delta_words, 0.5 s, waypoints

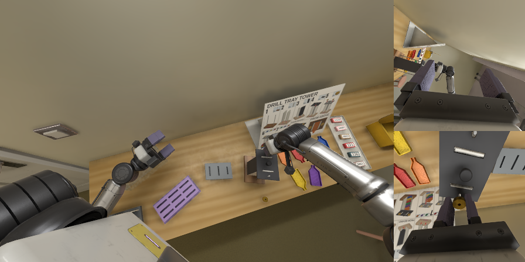R 325 653 180, 0 100 0, -96 0 -27, 26. L -120 550 184, 76 -4 65, -21 -96 18, 94. Base. Camera 867, 0 92 39, 100 0 0

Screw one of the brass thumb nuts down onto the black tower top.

R down 6 tipaway 0 close 25 B500500500
